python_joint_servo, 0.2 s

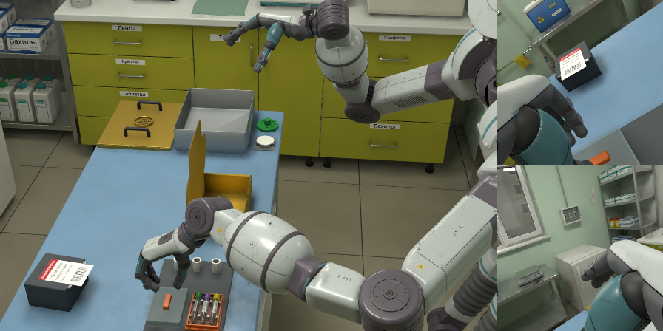R joints 59 34 -16 132 14 -102 89, 692 -232 470, 69 36 -63, 61 -76 23, 119, tips 21 -14 152, 30 130 154, 6 130 155. L joints 75 47 -64 90 46 -64 43, 831 278 102, 0 0 -100, -100 0 0, 31, tips 21 -32 153, 30 -84 155, 6 -82 154. Torso joints 534. Base. Camera 511 1496 1247, 8 -83 -55, -100 -10 0
right.servo_j([1.029, 0.589, -0.287, 2.309, 0.241, -1.783, 1.547])
right.gripper.move(0.119)
right.move_thumb(0.021, -0.014, 0.152)
right.move_index(0.030, 0.130, 0.154)
right.move_middle(0.006, 0.130, 0.155)
left.servo_j([1.305, 0.824, -1.122, 1.563, 0.804, -1.110, 0.747])
left.gripper.move(0.031)
left.move_thumb(0.021, -0.032, 0.153)
left.move_index(0.030, -0.084, 0.155)
left.move_middle(0.006, -0.082, 0.154)
torso.move(0.534)
base.move(0.000, 0.000, 0.000)

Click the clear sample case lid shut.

left.servo_j([1.277, 0.816, -1.125, 1.548, 0.781, -1.080, 0.750])
left.gripper.move(0.029)
left.move_thumb(0.021, -0.033, 0.153)
left.move_index(0.030, -0.083, 0.155)
left.move_middle(0.006, -0.081, 0.154)
